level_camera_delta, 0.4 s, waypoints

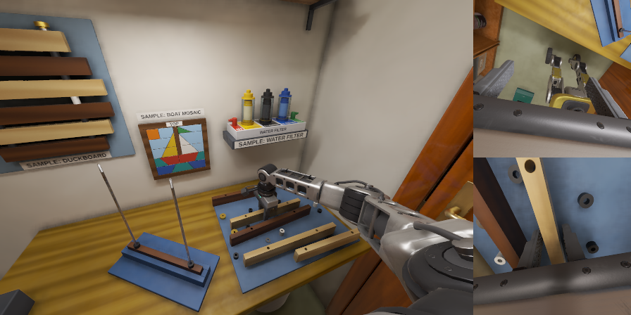R 114 547 497, 0 100 0, -36 0 93, 31. L -340 134 38, 0 100 0, 85 0 53, 110. Base. Head -32 29. Camera 580, 0 48 88, 100 0 0

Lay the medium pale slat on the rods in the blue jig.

R501496500500500499469 L500500500 B500500500
